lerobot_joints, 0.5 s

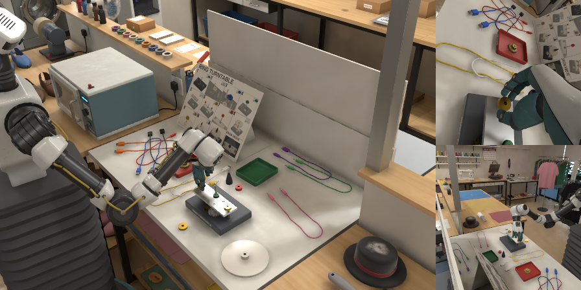R joints 29 25 96 63 -107 -56, 484 -271 952, -1 -1 -100, 26 97 -1, 23, tips 16 27 125, 24 66 126, 6 64 125, -10 40 66, -21 39 60. Torso joints 391. Camera -84 -1423 1955, 41 73 -55, 86 -51 -5
{"j1.pos": 29.1, "j2.pos": 25.4, "j3.pos": 96.4, "j4.pos": 63.1, "j5.pos": -107.4, "j6.pos": -55.5, "grip.pos": 23, "thumb_x.pos": 15.7, "thumb_y.pos": 27.5, "thumb_z.pos": 124.7, "index_x.pos": 23.9, "index_y.pos": 65.9, "index_z.pos": 125.8, "middle_x.pos": 6.5, "middle_y.pos": 64.1, "middle_z.pos": 125.2, "ring_x.pos": -10.0, "ring_y.pos": 39.9, "ring_z.pos": 66.2, "little_x.pos": -21.1, "little_y.pos": 39.0, "little_z.pos": 59.6, "t1.pos": 390.5}

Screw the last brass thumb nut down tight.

{"j1.pos": 31.3, "j2.pos": 24.8, "j3.pos": 93.2, "j4.pos": 64.9, "j5.pos": -110.8, "j6.pos": -61.6, "grip.pos": 5, "thumb_x.pos": 15.4, "thumb_y.pos": 34.9, "thumb_z.pos": 122.9, "index_x.pos": 23.1, "index_y.pos": 59.1, "index_z.pos": 124.5, "middle_x.pos": 6.5, "middle_y.pos": 58.9, "middle_z.pos": 124.3, "ring_x.pos": -10.0, "ring_y.pos": 40.4, "ring_z.pos": 65.3, "little_x.pos": -20.9, "little_y.pos": 39.0, "little_z.pos": 58.8, "t1.pos": 390.5}
